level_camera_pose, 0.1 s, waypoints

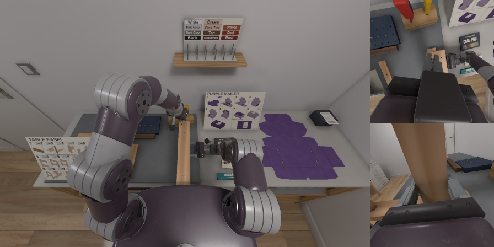R -2 827 411, -100 0 0, 0 -1 100, 70. L -23 599 486, 15 92 36, 93 -1 -36, 6. Base. Head -1 53. Camera 922, 0 80 60, 100 0 0
R500707353400500500500499600070 L494650372515592536593499464006 B500500500 E500500

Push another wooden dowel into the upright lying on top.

R499707352400500500500501600060 L494650371515592536593499464000 B500499500 E502499
